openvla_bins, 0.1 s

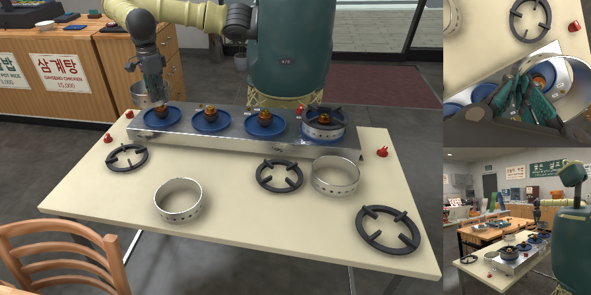R -222 -179 969, 5 78 62, -53 -51 68, 7. Base. Camera 665, -6 -78 -62

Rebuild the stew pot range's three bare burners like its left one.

132 127 134 128 128 128 0 128 128 128
